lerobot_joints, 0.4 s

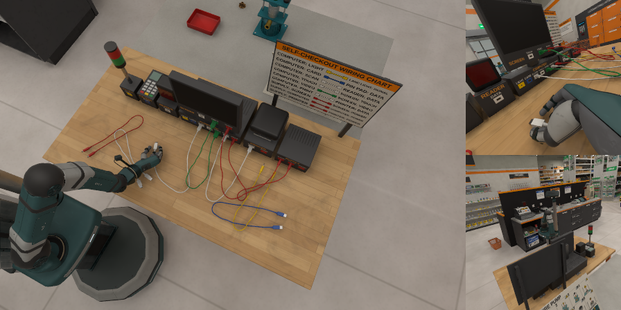R joints -75 38 131 -56 72, 166 550 867, -38 78 -49, 90 44 0, 16, tips 15 25 124, 15 68 125, 7 44 74. Torso joints 570. Base. Camera 698 264 2088, -15 31 -94, 90 43 0
{"j1.pos": -75.3, "j2.pos": 38.2, "j3.pos": 131.0, "j4.pos": -56.3, "j5.pos": 71.5, "grip.pos": 17, "thumb_x.pos": 14.8, "thumb_y.pos": 25.0, "thumb_z.pos": 124.0, "index_x.pos": 15.4, "index_y.pos": 68.1, "index_z.pos": 125.1, "middle_x.pos": 6.6, "middle_y.pos": 43.8, "middle_z.pos": 73.9, "t1.pos": 569.6, "forward.pos": 0.0, "left.pos": 0.0, "turn_left.pos": 0.0}

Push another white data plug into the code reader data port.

{"j1.pos": -75.3, "j2.pos": 39.8, "j3.pos": 130.5, "j4.pos": -57.4, "j5.pos": 71.5, "grip.pos": 14, "thumb_x.pos": 15.3, "thumb_y.pos": 28.1, "thumb_z.pos": 124.0, "index_x.pos": 15.8, "index_y.pos": 66.0, "index_z.pos": 125.1, "middle_x.pos": 6.5, "middle_y.pos": 43.8, "middle_z.pos": 74.0, "t1.pos": 569.6, "forward.pos": 0.0, "left.pos": 0.0, "turn_left.pos": 0.0}
